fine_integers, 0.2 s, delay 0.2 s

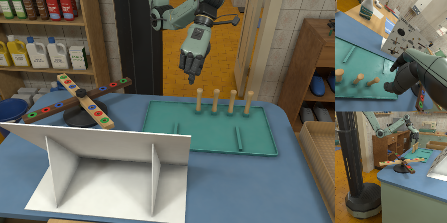R 632 59 1021, -4 -5 -100, 76 -65 0, 26, tips 19 25 148, 19 87 150, 8 52 89, -13 48 80. Camera 1379 -249 1480, -76 21 -61, 27 96 0
63172,5884,102064,28275,12981,-940,2578,1896,2500,14843,1928,8740,15025,824,5236,8915,-1337,4839,7967

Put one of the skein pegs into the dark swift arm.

63707,8017,99669,27500,14278,-1290,2539,1879,2505,14843,1916,8766,14951,818,5253,8943,-1336,4836,7913
